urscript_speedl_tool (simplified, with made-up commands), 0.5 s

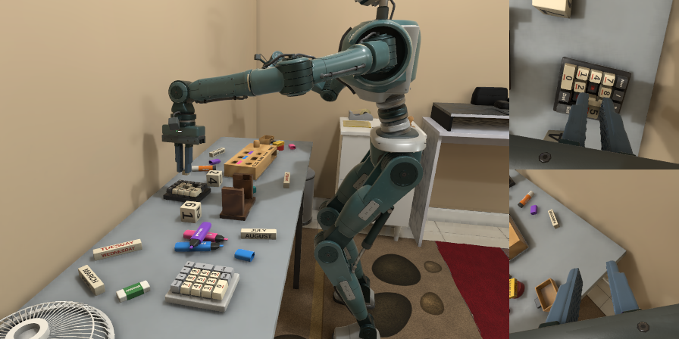R -11 218 1631, -56 64 -52, -68 0 74, 29. L -199 336 918, -4 99 -13, -95 1 32, 15. Base. Camera 426, 0 35 94, 100 0 0

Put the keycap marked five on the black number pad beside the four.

right: speedl(in_tool([0.000, 0.000, 0.000, 0.00, 0.00, 0.00]), a=5)
right: rq_move(188)
left: speedl(in_tool([0.010, -0.001, 0.073, 0.00, 0.00, 0.00]), a=5)
left: rq_move(232)
set_base([0.000, 0.000, 0.000])
